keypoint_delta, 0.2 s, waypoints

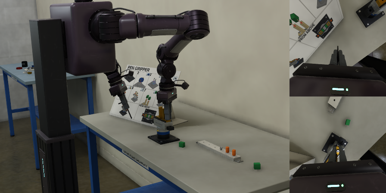R 78 507 1825, 0 100 0, -42 0 -91, 8. L -115 511 2061, 33 94 -8, -22 -1 -98, 5. Base. Camera 621, -1 22 98, 100 5 0

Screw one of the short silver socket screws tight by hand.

R499501499499499491502499508 L500500500500500504498499495 B500500500
